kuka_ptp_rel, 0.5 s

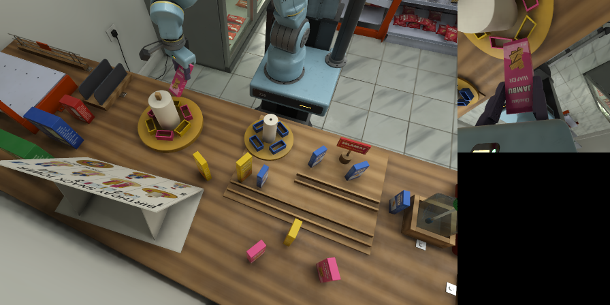R joints 9 14 -38 116 -2 56 135, 377 -277 1003, 9 -6 -99, -41 -91 2, 43. Torso joints 457. Base. Camera 888 171 1604, -42 -25 -87, -40 91 -7

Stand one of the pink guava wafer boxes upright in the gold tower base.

PTP_REL {A1 1.45, A2 7.67, A3 -3.75, A4 -10.83, A5 -5.96, A6 19.11, A7 7.36}
GRIP(33.4)
